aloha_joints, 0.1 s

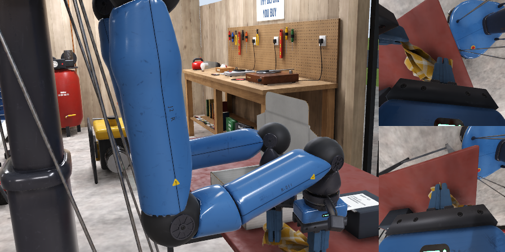R joints -9 -3 108 7 -101 -75, 421 -134 68, 5 12 -99, -100 8 -4, 4. L joints -36 4 100 9 -102 92, 370 -41 70, -6 -14 -99, -81 59 -4, 3. Torso joints 725. Base. Camera -19 -798 527, 25 94 -22, 96 -26 -5
[-0.636, 0.065, 1.753, 0.156, -1.778, 1.607, 0.03, -0.162, -0.054, 1.884, 0.117, -1.759, -1.301, 0.04, 0.725, 0.000, 0.000, 0.000]

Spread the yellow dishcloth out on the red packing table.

[-0.691, 0.072, 1.874, 0.012, -1.888, 1.543, 0.05, -0.165, -0.061, 2.014, 0.082, -1.829, -1.211, 0.05, 0.725, 0.000, 0.000, 0.000]
